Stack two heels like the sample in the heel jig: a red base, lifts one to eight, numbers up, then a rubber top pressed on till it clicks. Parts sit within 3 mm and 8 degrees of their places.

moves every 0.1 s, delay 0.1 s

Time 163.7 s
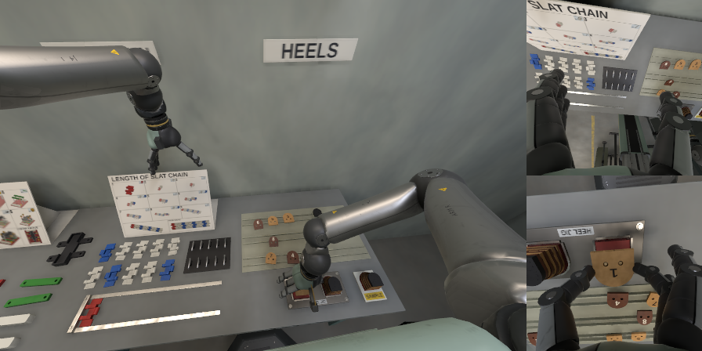C544 R536682294500600499401500489051t500464645i523578645m500533647r477579645e599576313 L426599365500600499599500513126t500576645i523426647m500426647r477426647e406515294

R500516499e498506500
R500518500
R500516499
R500510499
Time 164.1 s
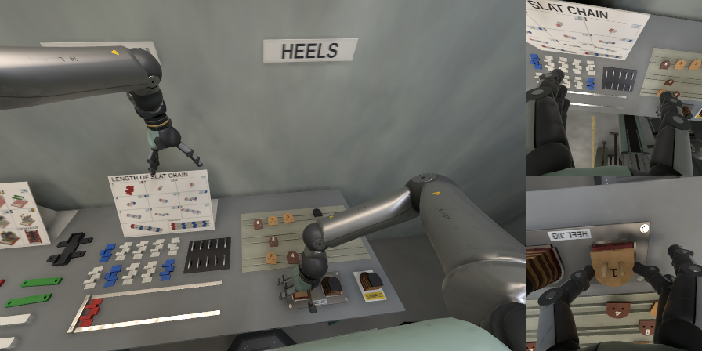C544 R536689294500600499401500489051t500464645i523578645m500533647r477579645e598579313 L426599365500600499599500513126t500576645i523426647m500426647r477426647e406515294

R500504499
hold
hold
R500500499t500509499m500487498
Rt500499500m500499500
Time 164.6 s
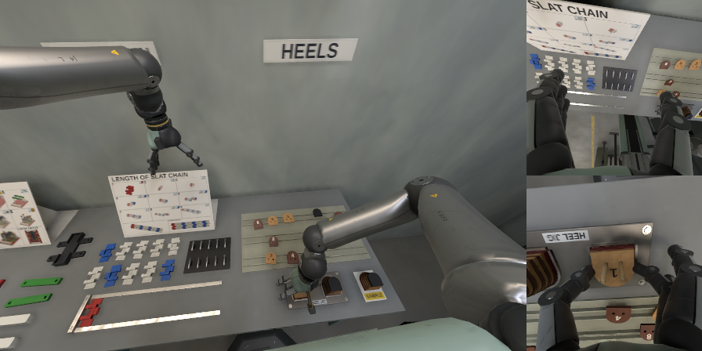C544 R536691294500600499401500489051t500464645i523578645m500533646r477579645e598581312 L426599365500600499599500513126t500576645i523426647m500426647r477426647e406515294

Rm500501500
hold
Rt500500499m500501500
Rt500499500i500502499m500502500r500502499
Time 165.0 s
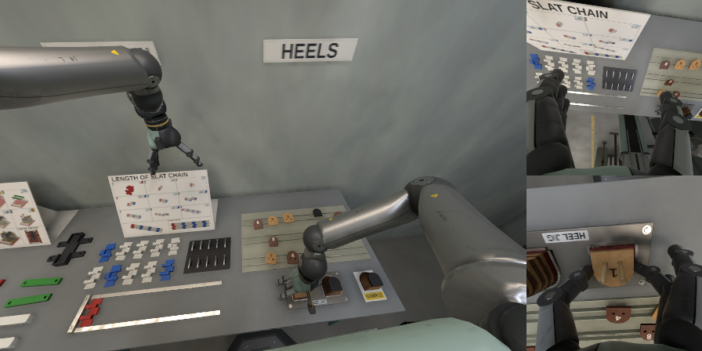C544 R536691294500600499401499489055t500462645i523578645m500534646r477579645e598581312 L426599365500600499599500513126t500576645i523426647m500426647r477426647e406515294

Rt500496500m500505500
Rt500496500m500505500
Rt500497500i500506497r500506497
Rt500499500i500512494m500501500r500512493
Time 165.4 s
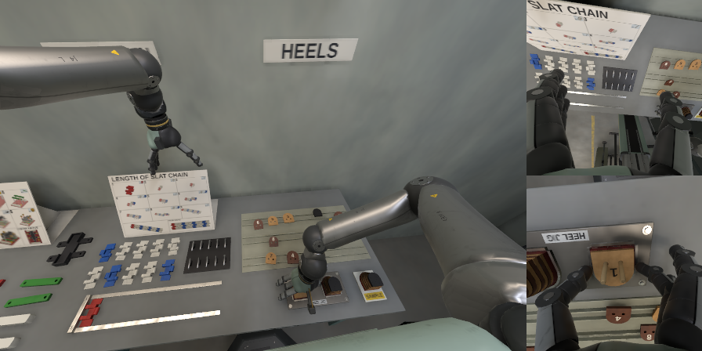C544 R536691294500600499401500489062t500459645i523579644m500539646r477580644e598581312 L426599365500600499599500513126t500576645i523426647m500426647r477426647e406515294

R501496502i500517490r500514492
R502491507501500500500t500501500r500513491
R509487517i500511492r500511492
R520487529502500500500i500508494r500508494
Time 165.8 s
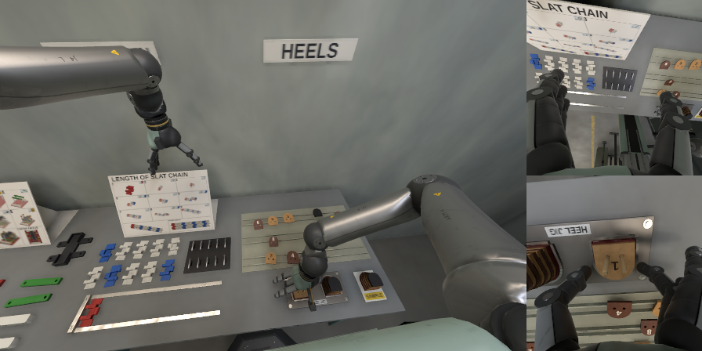C544 R537689296500600499401500488063t500459645i523595635m500539646r477595635e599579312 L426599365500600499599500513126t500576645i523426647m500426647r477426647e406515294

R529489539503500501500
R533493541502500501500r500502498
R536495542502500500500i500501499r500501499e523482487
R536496541503500500500
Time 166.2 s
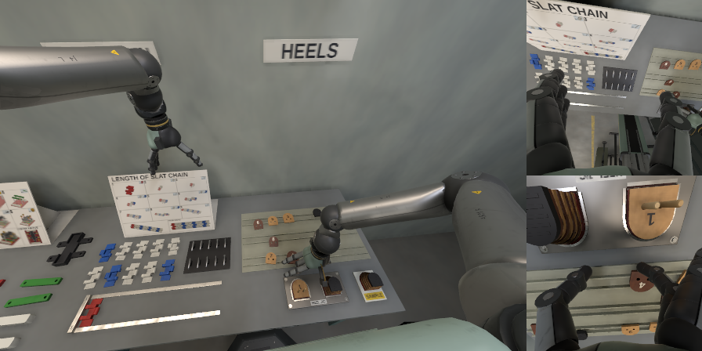C544 R549685313499600502401499489062t500459645i523602629m500539646r477601630e610572307 L426599365500600499599500513126t500576645i523426647m500426647r477426647e406515294

R535496541503500500500
R535496541503500500500
R535495541
R535496541502500500500i500502498
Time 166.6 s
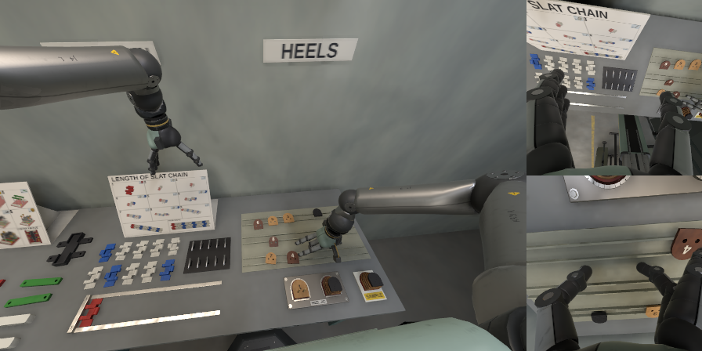C544 R565684331499600506401499488062t500459645i523601631m500539646r477603629e618566301 L426599365500600499599500513126t500576645i523426647m500426647r477426647e406515294

R535496540503500500500e502493499
R535496540503499500500
R535495541503499499500
R535496540503500499500
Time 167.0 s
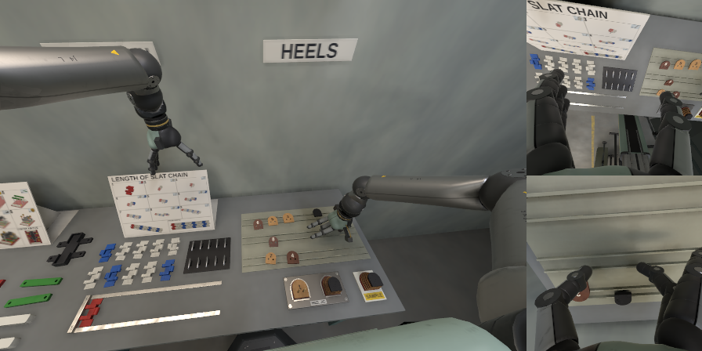C544 R581683349498600509401499487062t500459645i523601631m500539646r477603629e620563299 L426600365500600499599500513126t500576645i523426647m500426647r477426647e406515294

R534496540503500500500
R532497538
R526499531502500500500
R517502519
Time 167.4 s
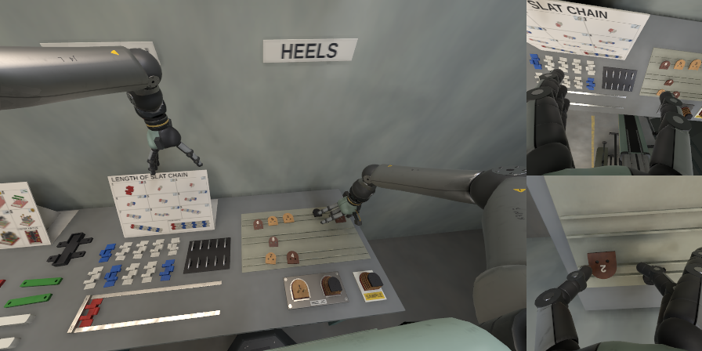C544 R595682367498599511401499487062t500459645i523601631m500539646r477603629e618564301 L426599365500600499599500513126t500576645i523426647m500426647r477426647e406515294

R508503508502500499500
R502501502
hold
hold
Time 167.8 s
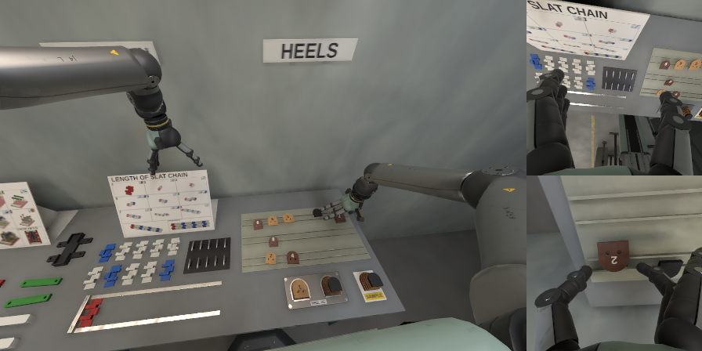C544 R599683370499599513401500487062t500459645i523601631m500539646r477603629e616565303 L426600365500600499599500513126t500576645i523426647m500426647r477426647e406515293

hold
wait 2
R499498498
hold
hold
